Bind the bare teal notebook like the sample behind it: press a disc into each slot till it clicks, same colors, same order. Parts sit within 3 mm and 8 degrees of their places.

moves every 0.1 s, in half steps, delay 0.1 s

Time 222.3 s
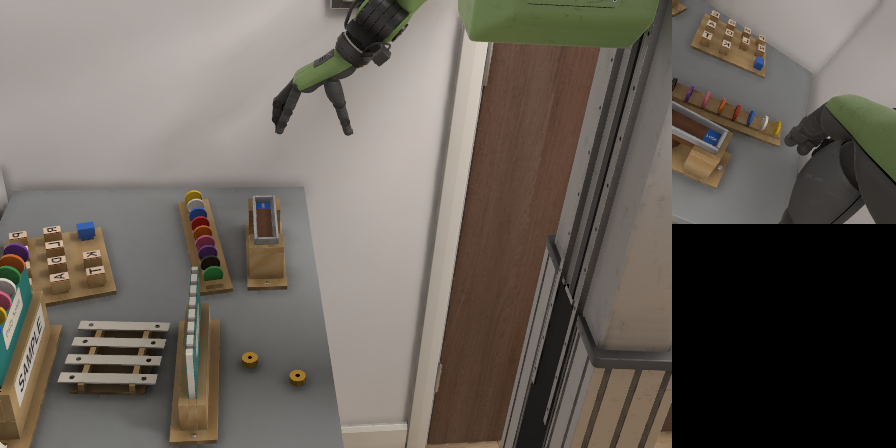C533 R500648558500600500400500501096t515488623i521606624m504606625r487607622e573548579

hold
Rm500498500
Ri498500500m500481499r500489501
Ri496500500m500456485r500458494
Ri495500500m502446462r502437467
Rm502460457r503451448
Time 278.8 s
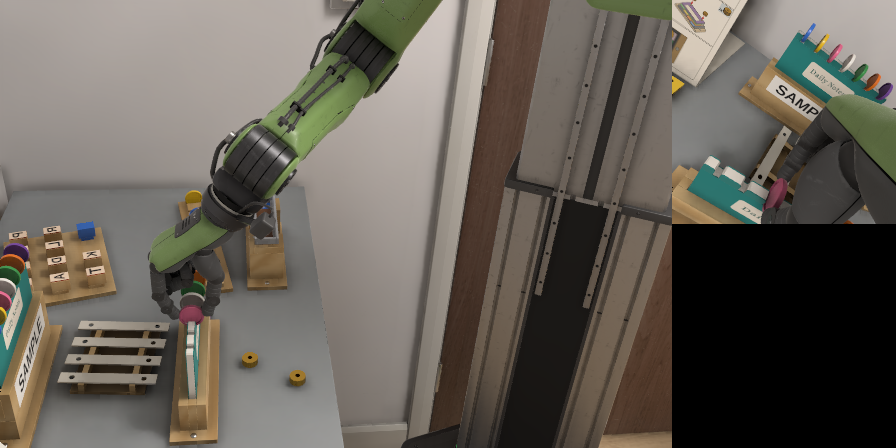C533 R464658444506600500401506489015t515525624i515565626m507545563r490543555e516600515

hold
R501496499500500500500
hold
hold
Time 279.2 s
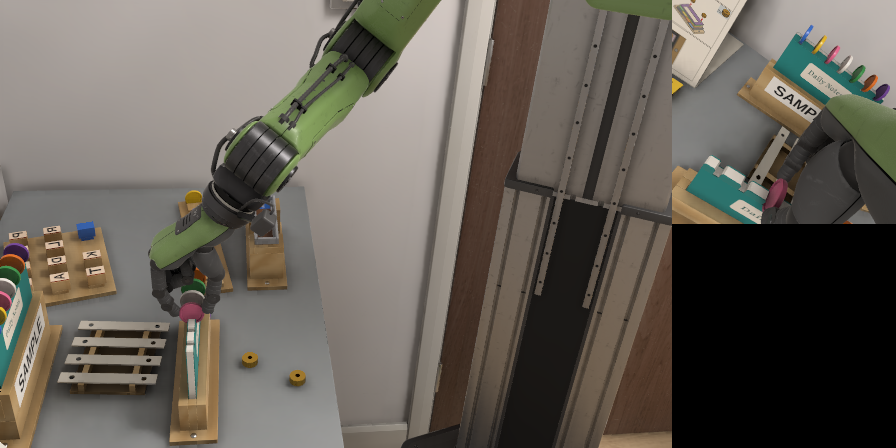C533 R464657445506600500401506489015t515525624i515565626m507545563r490543555e516600515

hold
hold
R501502499t501510498i502490497
R501506499t499500500i500499500
Rt500499500i500501500
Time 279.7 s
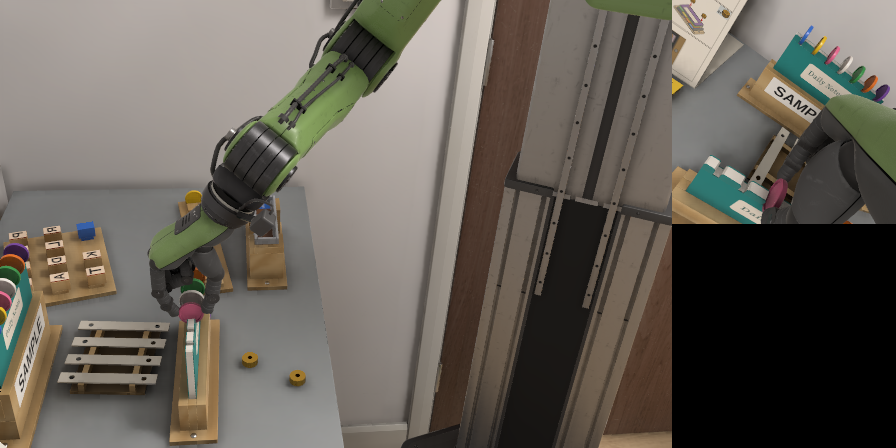C533 R464657445506600500401506489016t514524624i515565626m507545563r490543555e516600515

R500498500t500498500i500503500
R501484501t500497500i500503500
R501474504500500503500t500493500i500509500m500499503r500499503
R500476523503500506500t501488500i500514500m500499506r500499505
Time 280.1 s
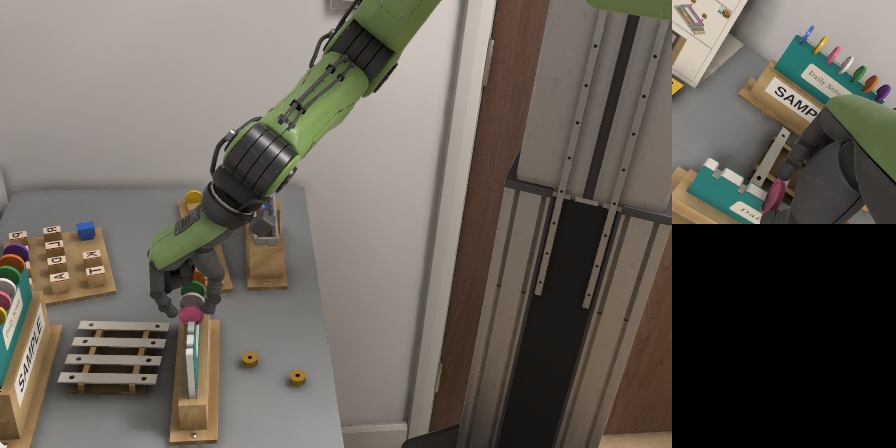C533 R464657444506600500401506489020t514522624i515568626m507545563r490543555e516599515

R498482544506500506500t501492500r500499505
R496490565508500509500i500506499m499500506r500499505
R495496581510498510500m499500505r500499505
R495502592510498510500m500499505r500499504
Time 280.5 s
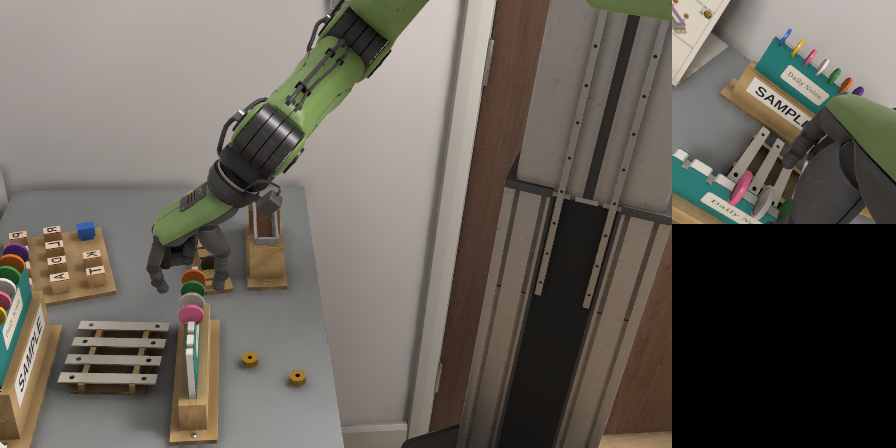C533 R463652453501600504401501489036t515512624i515581626m506544569r490542561e514596524

R492508597508498509500r500499503
R490514602506498509500
R487518605503496506500
R482522604501494504500
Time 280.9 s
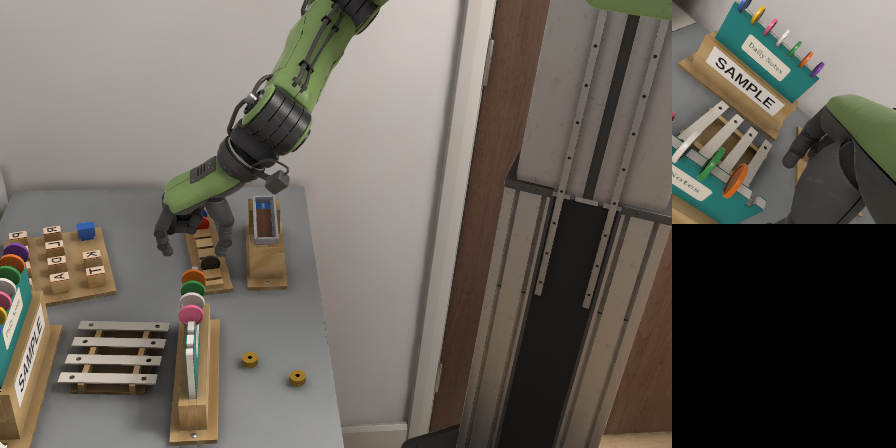C533 R461654474494599509401495487036t515512624i515582625m506543574r490540566e510585542

R478524606500494500500
R473524604500494497500
R469522603500494494500
R465520601499494493500
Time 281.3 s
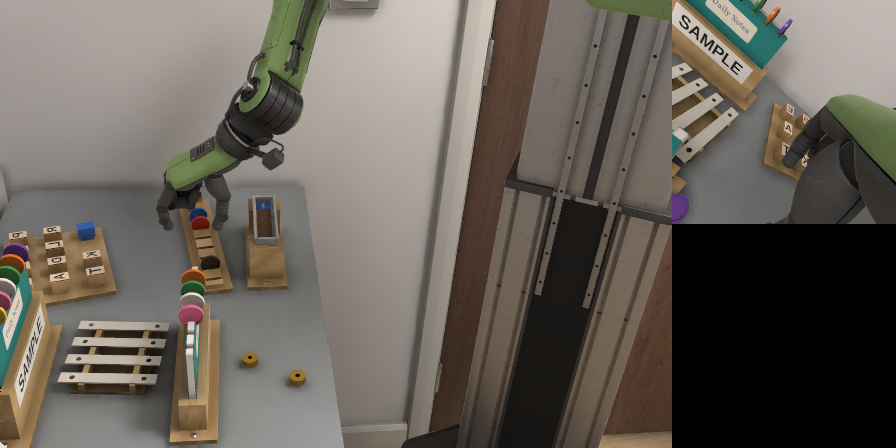C533 R457659497493599509402495483036t515512624i515582625m506543574r490540566e503567554

R462518601499494490500
R459518599500494489500
R458516600499494490500
R458516600499494490500
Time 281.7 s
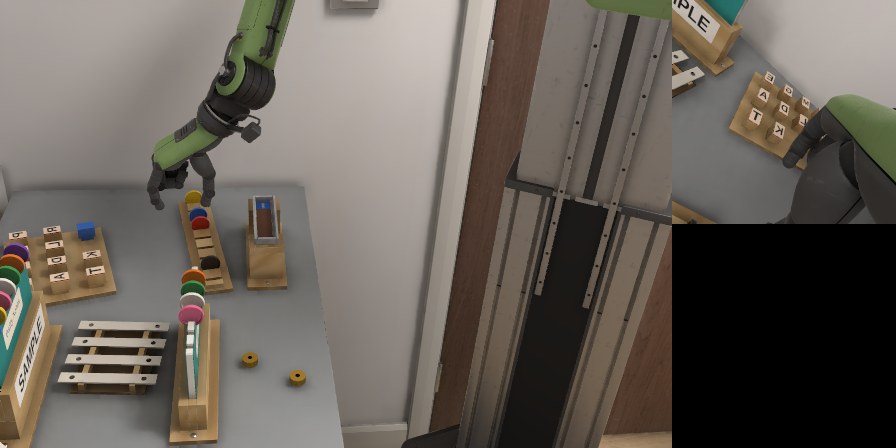C533 R449663519500600508402502478036t515512624i515582625m506543574r490540566e497555556

R461516603497492491500
R471518604497492494500
R483520603497494497500
R502532599
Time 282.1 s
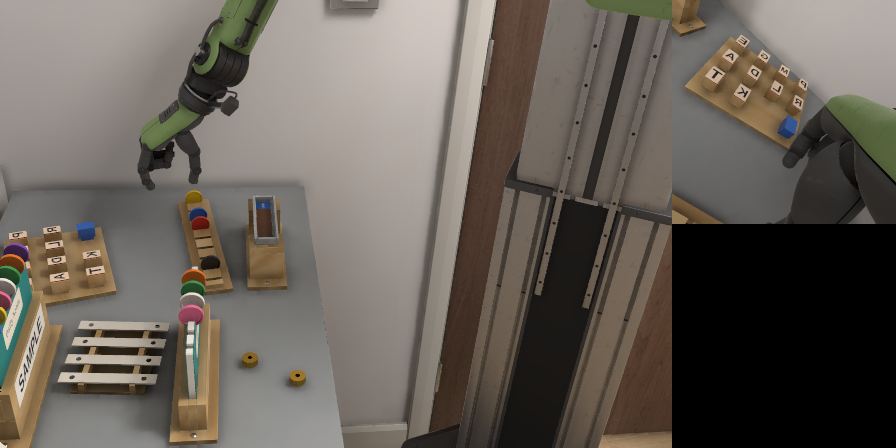C533 R441667541506600507404507473036t515512624i515582625m506543574r490540566e500556558

R519544588500498503500
R526548561499498504500
R525542531497498503500
R514524511
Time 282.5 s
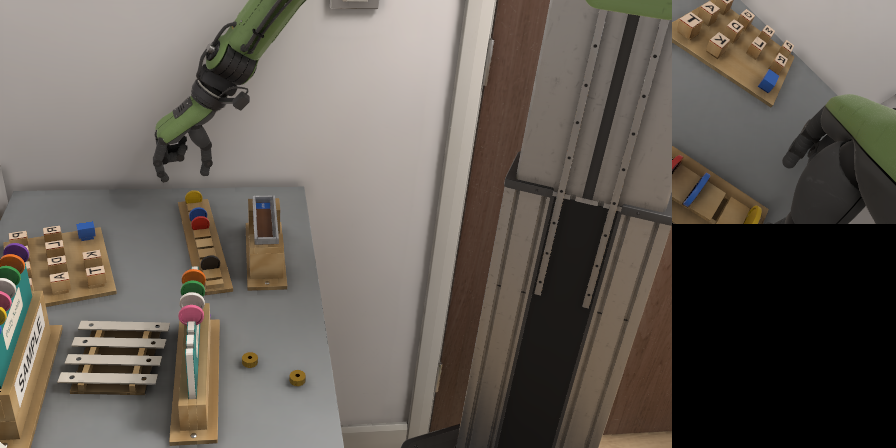C533 R444675560504600505405506471036t515512624i515582625m506543574r490540566e509568558

R504508501499500501500
hold
hold
R501514501500500503500t500504500i500496500
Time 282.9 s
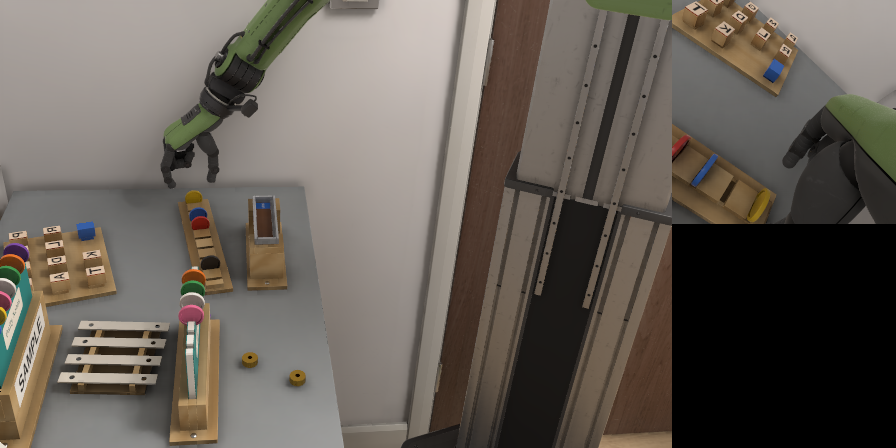C533 R446678561504600503405504470036t515512624i515582625m506543574r490540566e511573557

R504526501500500506500t500505500i500495500
R506530500500502506500t500505500i500495500
R503526500500502506500t500504500i500495500
R503522500500502506500t500504500i500496500
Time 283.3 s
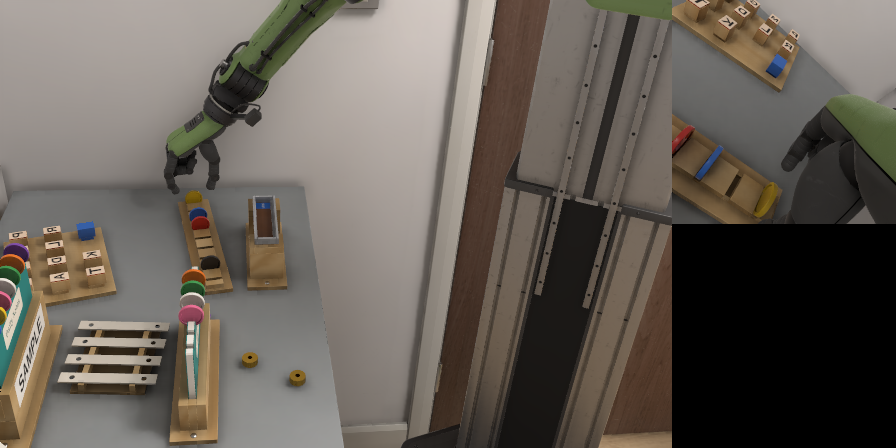C533 R446682561501600503404501471029t515516624i515577625m506543574r490540566e512579552

R501516499501502504500t500504500i500496500
Rt500504500i500496500
Rt500504500i500496500
Rt500504500i500496500
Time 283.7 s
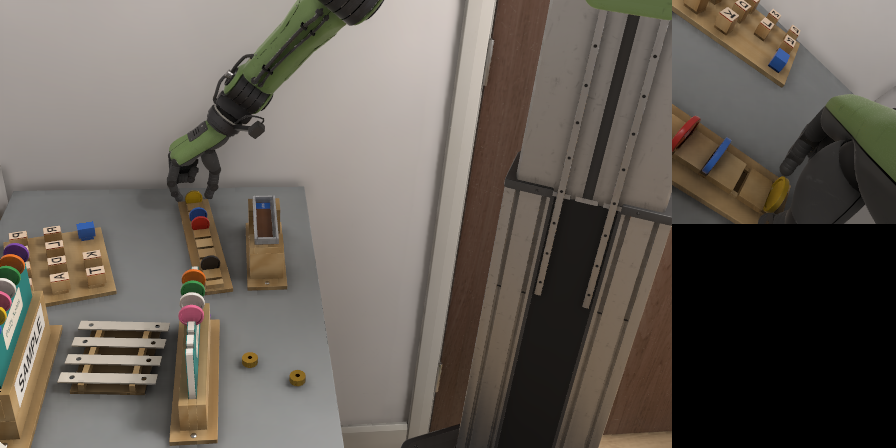C533 R446686561498600504404499472022t515521624i515572625m507543574r490540566e513584546

Rt500504500i500496500
Rt500504500i500496500
Rt500505500i500496500
Rt500504499
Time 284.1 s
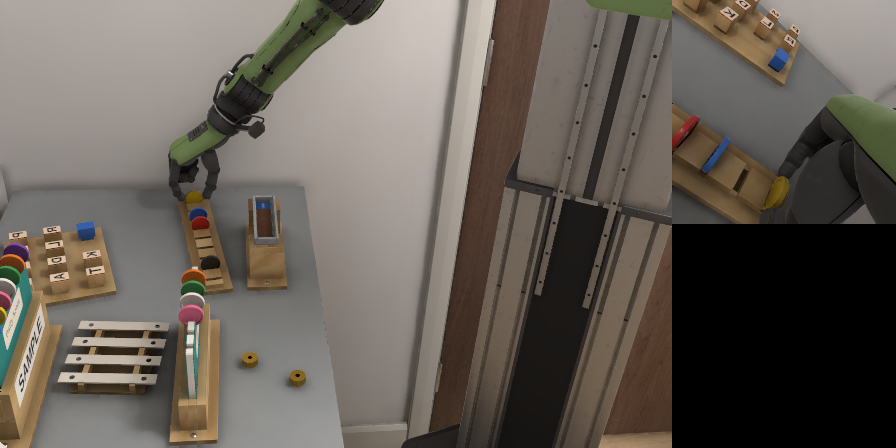C533 R446686561498600504404499472016t515524625i515569625m507543574r490540566e513584547

Rt500508498i501492498m500500497r500500498
R499490501500498497500t501512496i502487496r500500497
R499470501499498493500t501512497m500500497r500500497
R490452487499498490500t501513497i502487497m500500497r500500497
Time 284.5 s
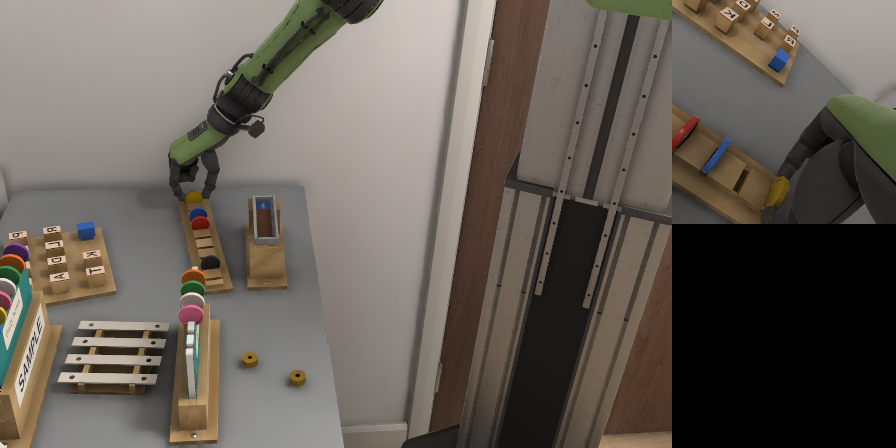C533 R446685561498600504404499471014t515526624i515567625m507543572r490540564e513583548

R481442463499498490500t501514497m500500497r500500497
R475440437m500500497r500500497
R477444416501500496500
R484454401t501513497m500500497r500501497
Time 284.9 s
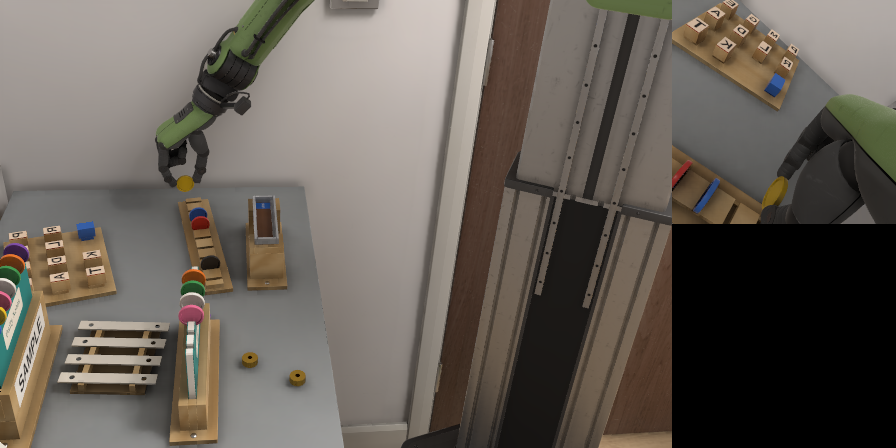C533 R443674554505600503405505470014t515526624i516567625m507543568r490540560e507567558

R497464394501502501500
R513472393501504504500m500500497r500501498
R524476393500504506500
R531478394499504507500m500501498r500501499
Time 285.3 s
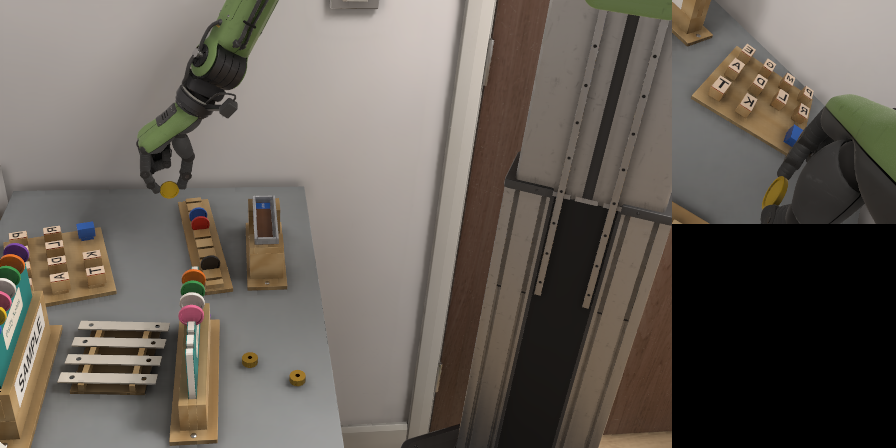C533 R441666532504600505404505472014t515526624i516567625m507543565r490541557e498555557

R538478399500504508500
R544478401500504508500
R546476402498504510500
R546474404498506510500
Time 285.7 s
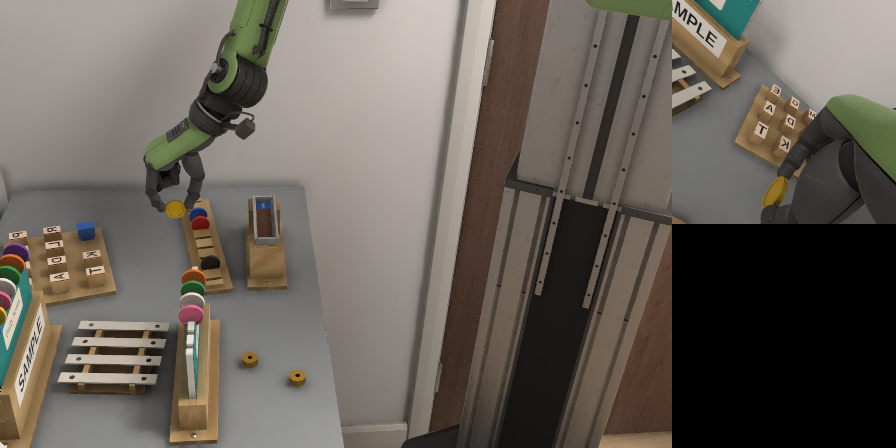C533 R449661510498600505403500475014t515526624i516567625m507544563r490542556e496555555

R546472404500506508500
R544472404500504506500
R538470401499504504500
R534470400499506501500
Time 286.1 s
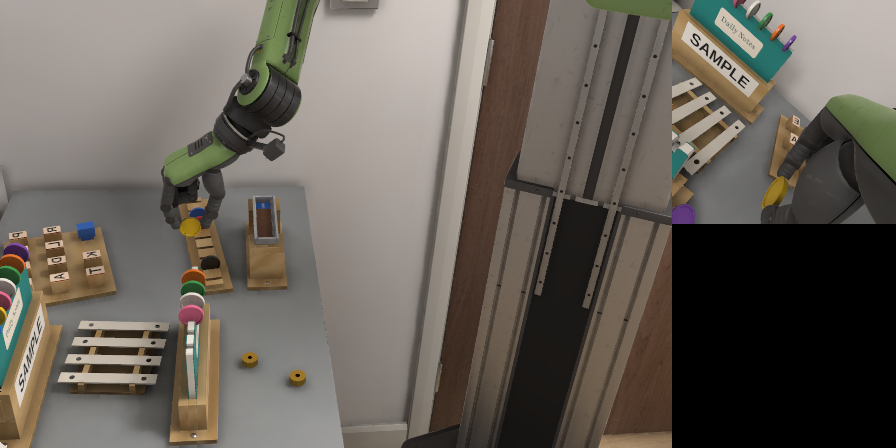C533 R458655489492600505402493479014t515526624i516567625m507544563r490542556e502567553

R532470399499506499500
R525470397499504496500
R518474396499502493500
R514482397499502490500
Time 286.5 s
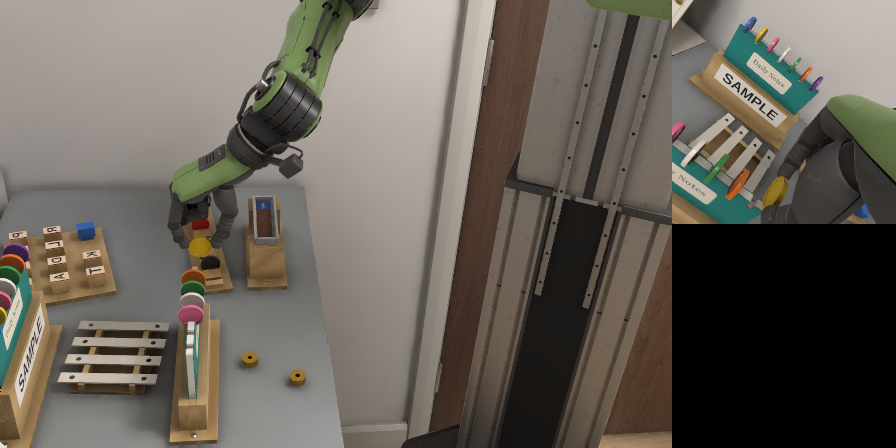C533 R465648467493600504402494483014t515526624i516567625m507544563r490542556e509585541

R508490400497502489500
R501502412499504487500
R497520428499504487500
R495532449500502489500
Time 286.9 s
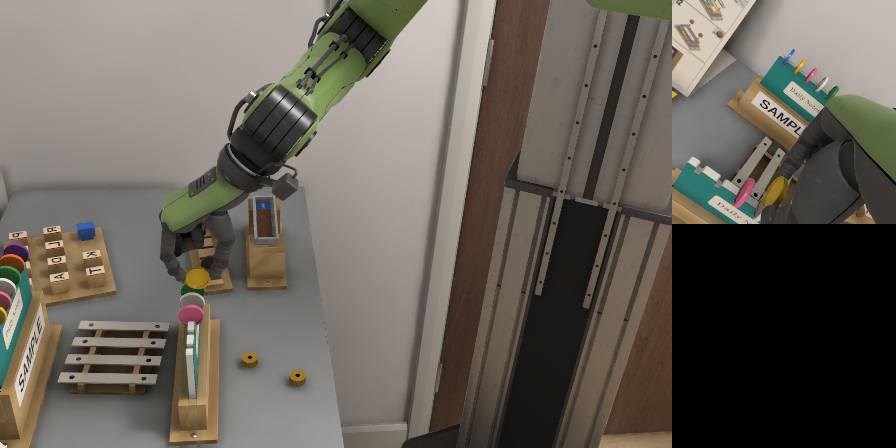C533 R466646446502600503401502485014t515526624i516567625m507544563r490542556e514597520

R493536470500502492500
R495528486500502494500
R497514497
hold
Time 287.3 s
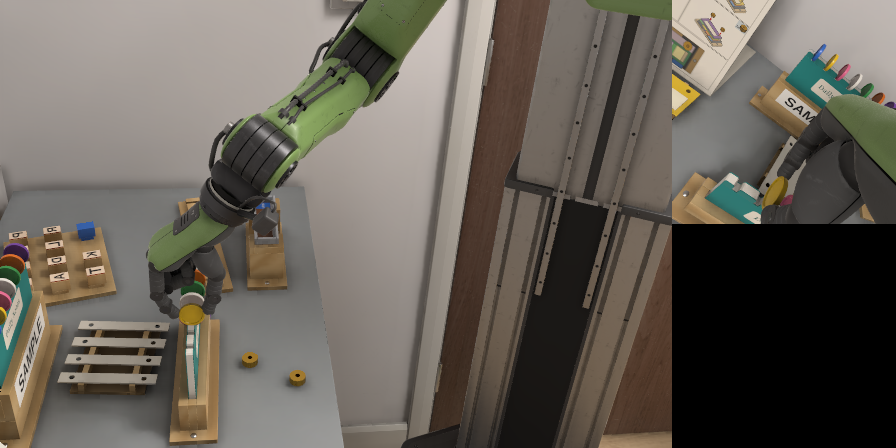C533 R466653438509600504401509487014t515526624i516567625m507544563r490542556e516600508

hold
hold
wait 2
R497500500
hold
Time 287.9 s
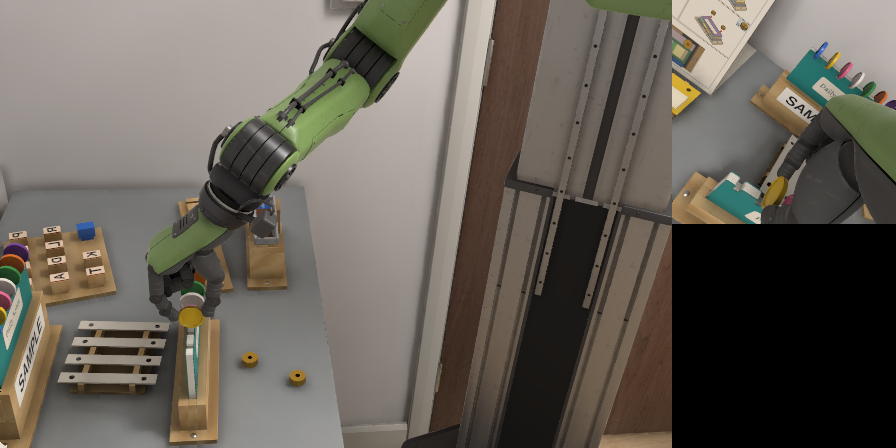C533 R465653438509600503401509487014t515526624i516567625m507544563r490542556e516600508

R500500500
hold
hold
R499508499503502497500
R497516500504504496500
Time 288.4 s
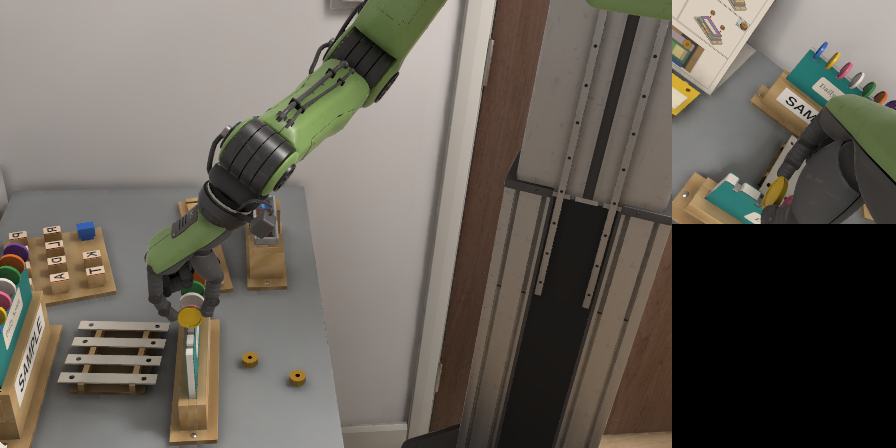C533 R465654438509600504401509487014t515526624i516567625m507544563r490542556e516600508

R499518499503502497500t502512497m500501499r500501499
R500518500501500499500
R500514500
R500510500500500500500
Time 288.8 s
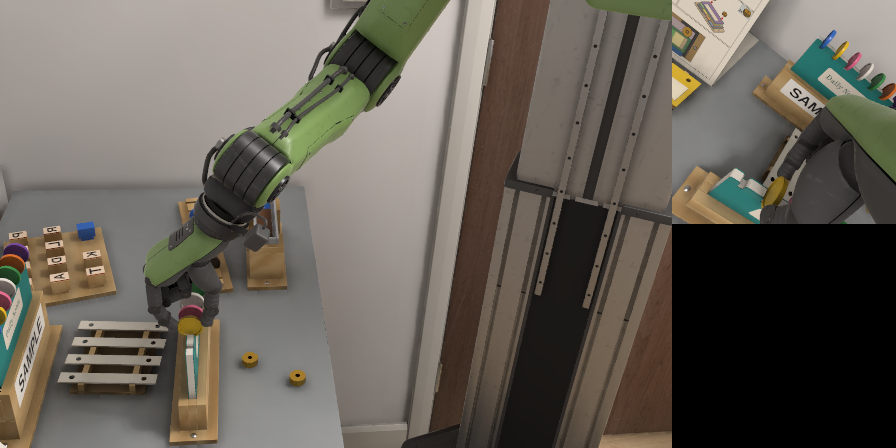C533 R465658438512599506401512488015t516526624i516567625m507545562r490543556e517601506

hold
hold
R500504500t501515496i502485495m500500501
R497506500t501519495i502481494
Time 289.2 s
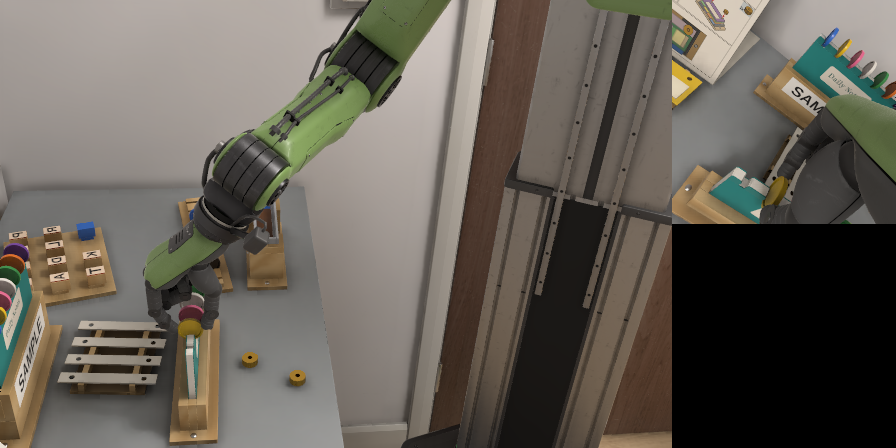C533 R465658438512599505401512488015t516526624i516567625m507545562r490543556e517601506

R497508500
R499512501t502520494i503481494
R499512501501500499500
hold
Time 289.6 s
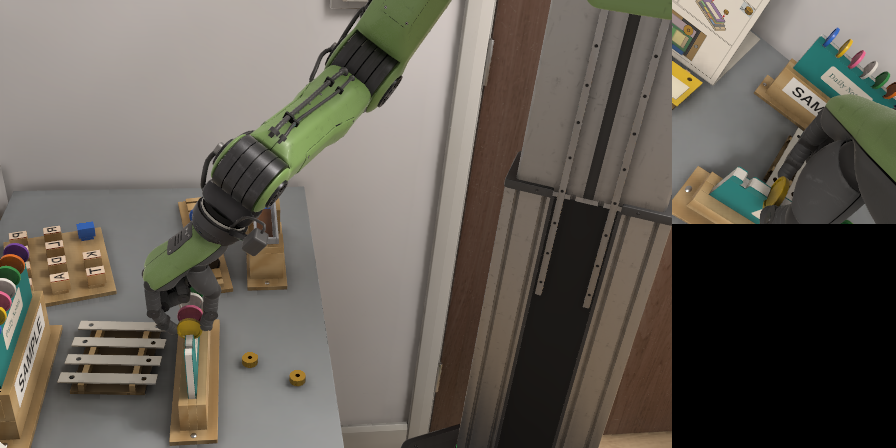C533 R464659438512599505401512488015t516526624i515566625m507545563r490543556e517601505

hold
R500508503
R500498503500502500500
R501490501
R501490501
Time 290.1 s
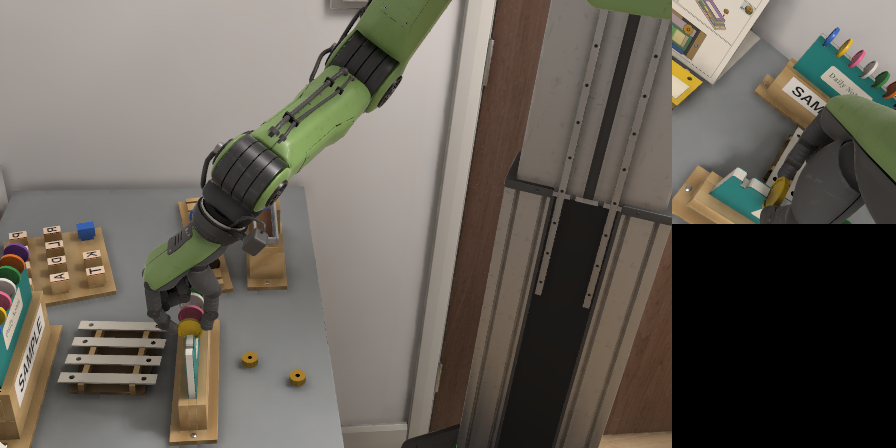C533 R465658438512599505401512489015t516526624i515566625m507545563r490543556e517601505

hold
hold
hold
hold
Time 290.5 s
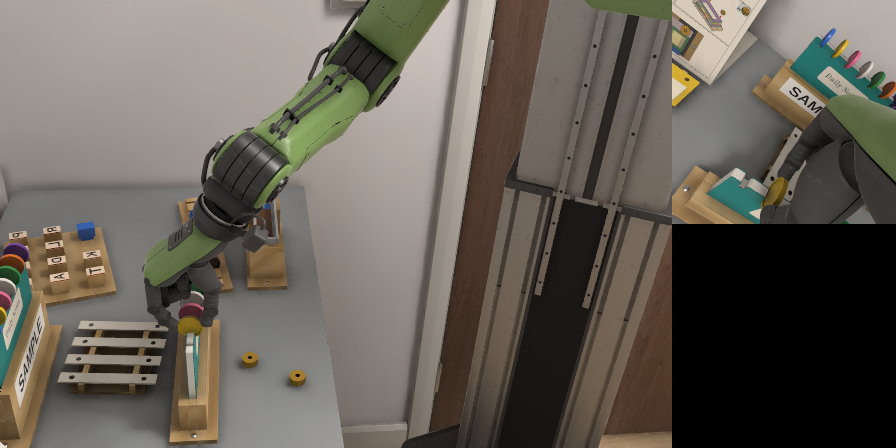C533 R465657439512599505401512489014t516526624i515566625m507545563r490543556e517601506

R500498497500498500500
Rt500511497i501489497
R501502499t500501500i500499500
R501504499t500499500i500501500
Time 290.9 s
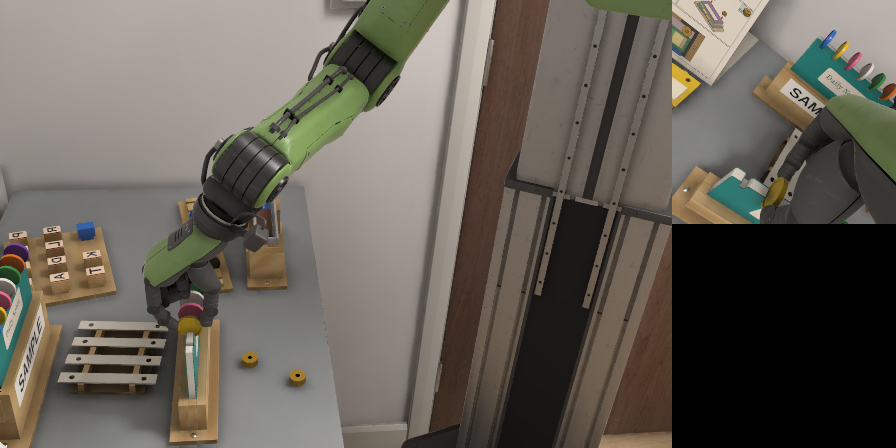C533 R465657438511599506401512488015t516526624i515566625m507545563r490543556e517601506

Rt500498500i500502500
R501492501t500497500i500503500
R501480501500500503500t500493500i500507500m500499502r500499502
R500472514501500504500t499489500i500512500m500499505r500498506
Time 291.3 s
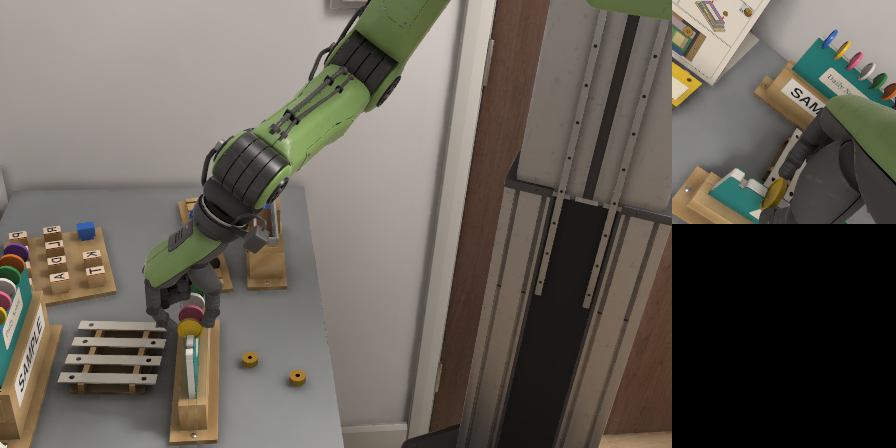C533 R465657438511599506401512488019t516523624i515569625m507545563r490543556e517601506

R498474541503500509500m500500506r500497507
R496482568506500511500m500500506r500498506
R496488590505500514500m500500505r500499504
R496496602505498514500m500499504r500500503
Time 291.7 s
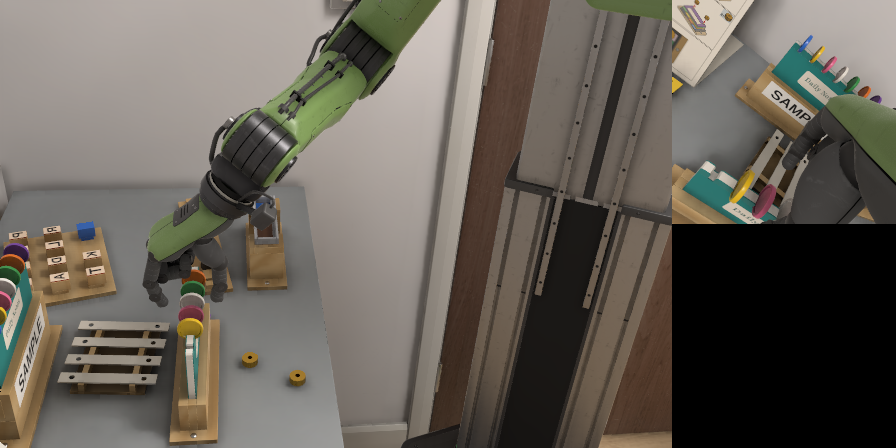C533 R464652446506600507401506488034t515513624i515581625m507544570r490540563e515599515

R496504607504498513500
R495512606503496511500
R493518607500494508500m499500501
R490524607500494506500
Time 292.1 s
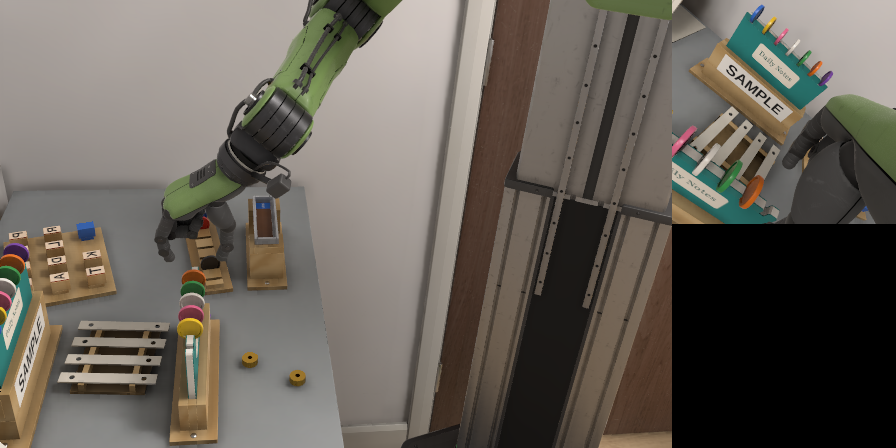C533 R463652469495599510401497486035t515512624i515581625m507543573r490540566e511588537

R487526605499494501500m500500501
R483526606497494497500
R479526604497494494500
R473526602497494491500
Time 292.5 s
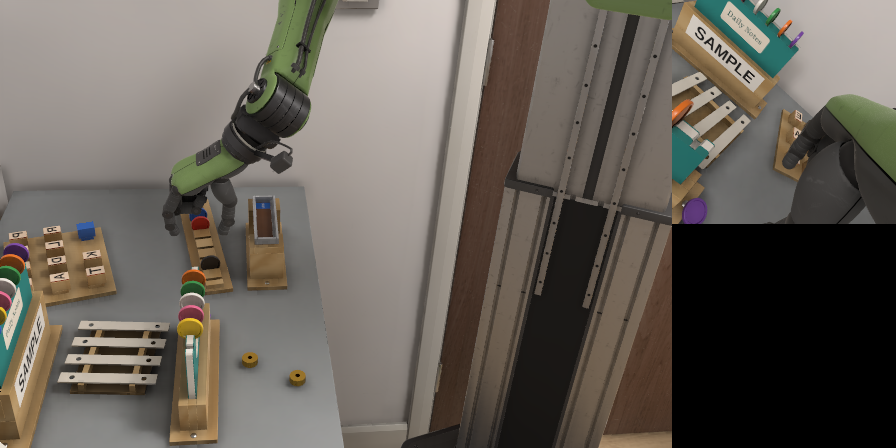C533 R460658492494599509402495482035t515512624i515581625m506543574r490540566e504570553

R469526603497494489500
R466526603497492486500
R468524601496492484500
R469524603495494486500
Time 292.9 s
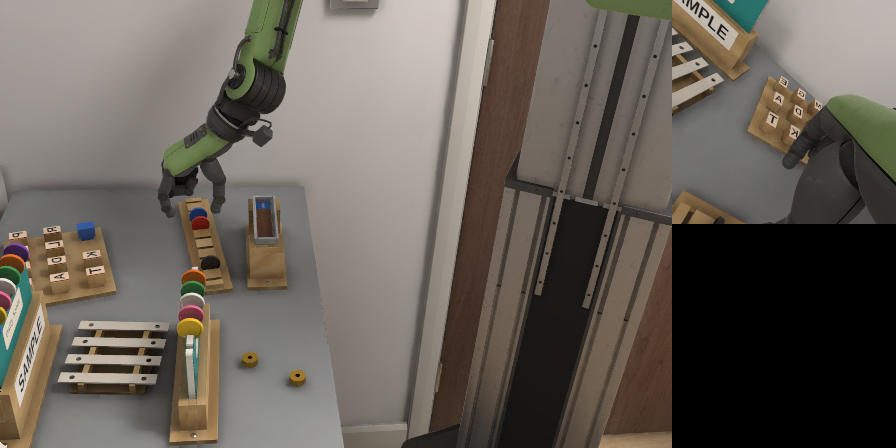C533 R454663514502600506403503477035t515512624i515581625m506543575r490540566e498556556

R473524604494496489500
R483528600493496493500
R495536589492496497500
R505542568489496500500
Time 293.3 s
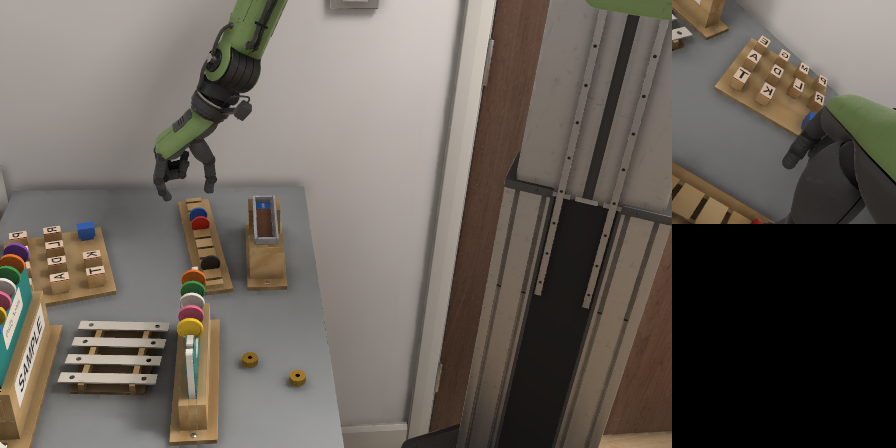C533 R449669536510599502404511473035t515512624i515581625m506543575r490540566e501556559

R511544543489498503500
R511536520493498504500
R506520506
hold
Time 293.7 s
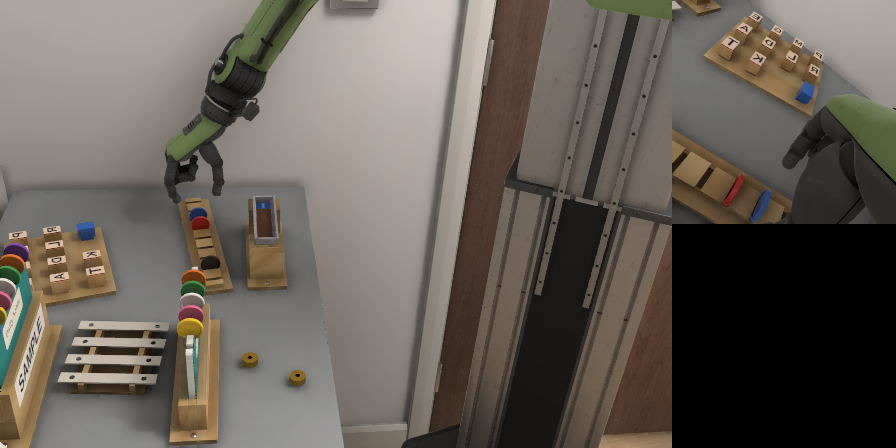C533 R450677547510599495405508470035t515512624i515581625m506543575r490540566e510568559

hold
hold
hold
hold
R501500499
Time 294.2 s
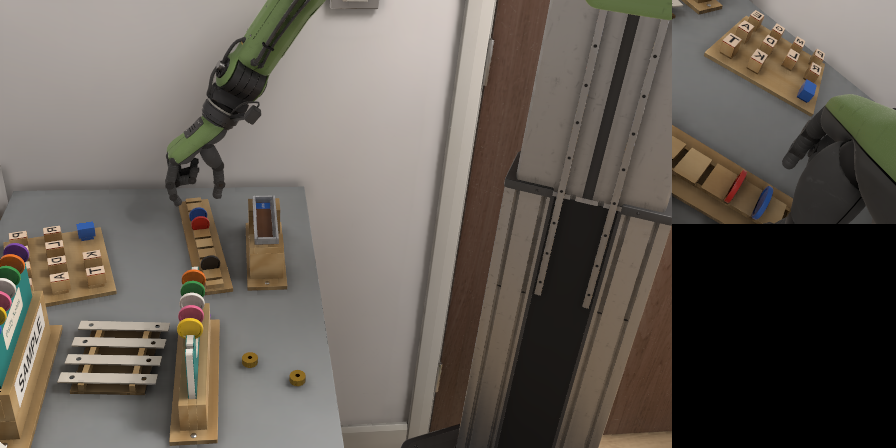C533 R450678547509599495405507470035t515512624i515581625m506543575r490540566e510569559

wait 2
R501512499499502501500t500504500i500496500
R501524499499502504500t500505500i500495500
R503528500500502506500t500505500i500495500
R503524500t500504500i500495500
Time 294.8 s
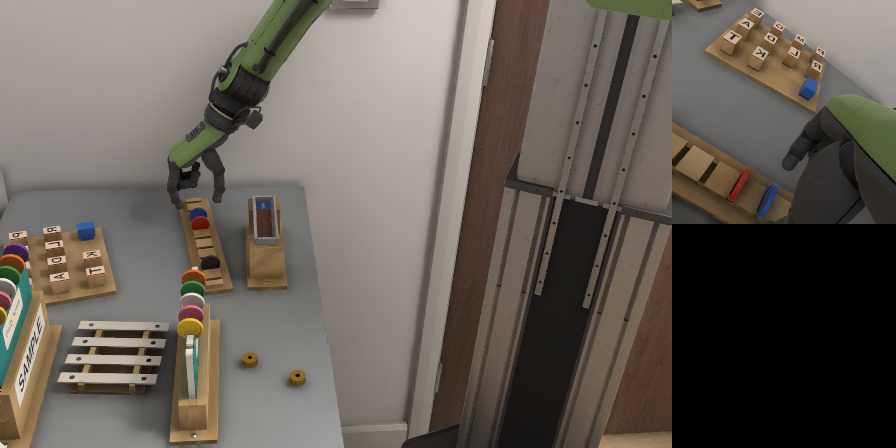C533 R451681547508600494405506471030t515515624i515578625m506543575r490540566e512573557

R501518499500500503500t500504500i500495500
R500514500500500503500t500504500i500495500
Rt500504500i500495500
R500502500t500504500i500495500
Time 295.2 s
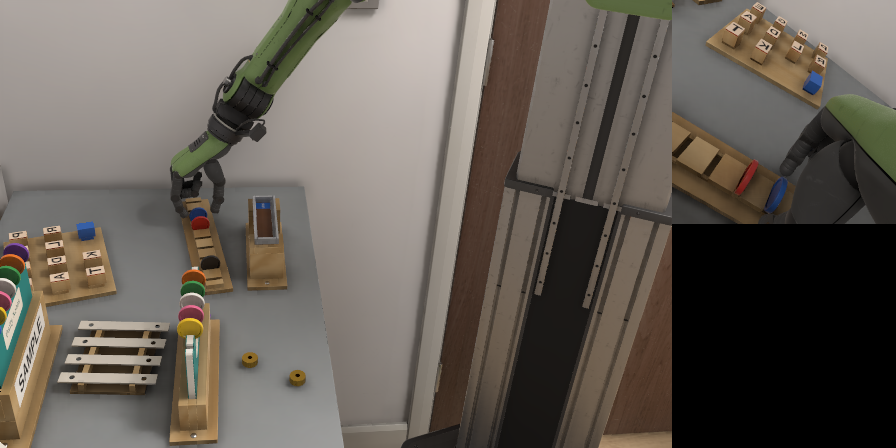C533 R451685547505600494404503471023t515520624i515572625m506543575r490540566e514578554

Rt500504500i500495500
Rt500504500i500495500
Rt500501500i500499500
Rt500504499i501495499m500500499
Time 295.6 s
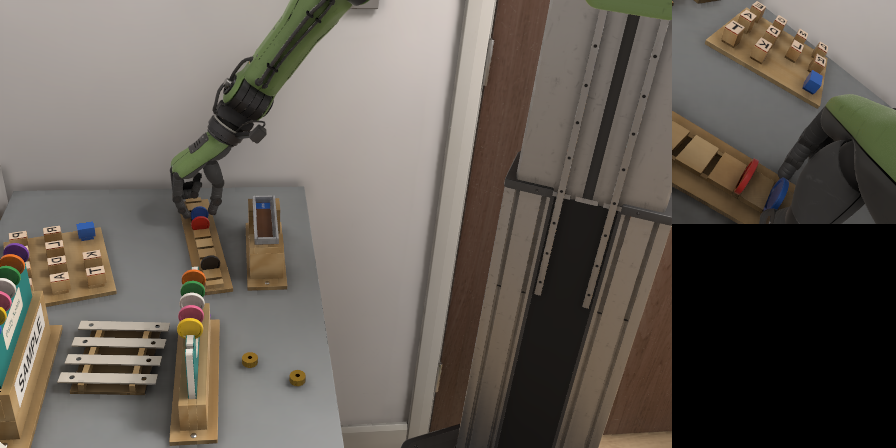C533 R451685547505600494404503471017t515524624i515568626m506543575r490540566e514579554

R500496500t501509498i502490497m500500497r500500498
R500480500500500497500t501513497i502487496r500500497
R496462496500498494500m500500497r500500497
R489446474501498493500t501513497i501488497m500500497r500500497
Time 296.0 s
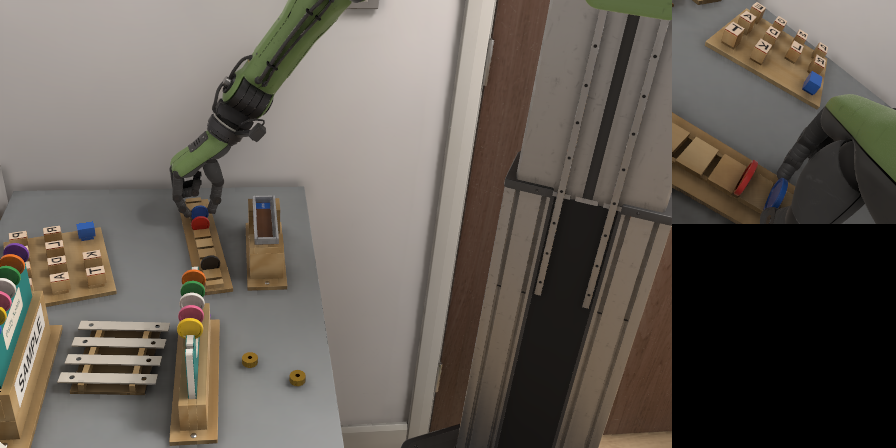C533 R451684547506600494404504471015t515525624i516566625m507544572r490540564e513577555

R484438446501498493500m500500497r500500497
R487442421m500500497r500500497
R497450405500500497500
R510460398500502500500m500500497r500501497
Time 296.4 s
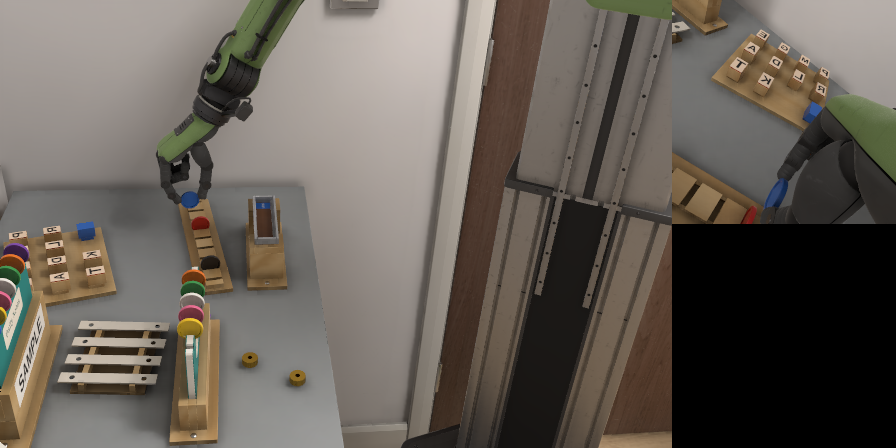C533 R448672536510599495405508470015t515525624i515566625m507544568r490540560e504562559

R522468397501504504500
R534472397501506507500m500500497
R538470399500506508500m500500497r500501499
R542470400497504508500
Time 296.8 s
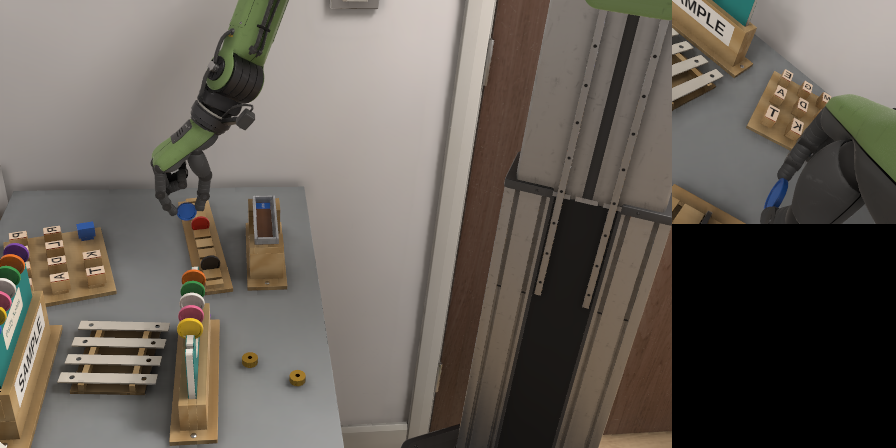C533 R452665514508600496404507473015t515525624i515566625m507544565r490541557e498555556

R545472403497504508500m500501499r500501499
R546474404498506510500
R545472406498506510500
R542472403499506507500
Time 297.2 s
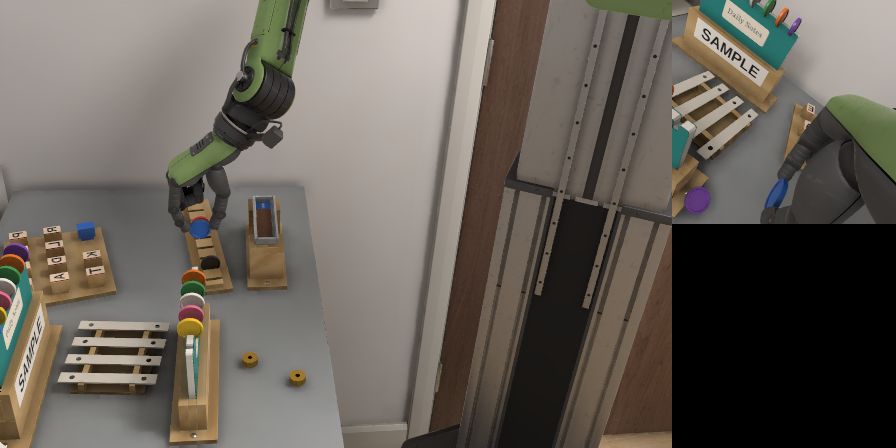C533 R461658493501600495403500477015t515525624i515566625m507544563r490542556e500561555

R539472400500506506500
R535472399501506501500
R528472397501504499500
R518474396499504496500
